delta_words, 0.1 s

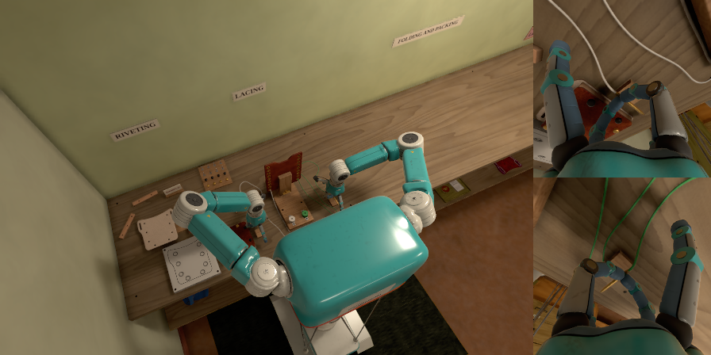R 232 1337 742, 0 100 1, 91 0 41, 0, tips 0 -6 111, 80 0 120, 0 7 111, -79 0 120. L -108 1341 611, 0 100 0, 90 0 43, 0, tips 0 6 111, 83 0 118, 0 -6 111, -84 0 117. Base. Camera 1379, -4 84 54, 100 5 0

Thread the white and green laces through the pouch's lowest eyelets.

R left 1 up 22 near 1 cw 1t500503498i500500500m500495497r500500499 L right 2 up 23 away 1 ccw 1t500497498i499500500m500505497r502500501 B500500500
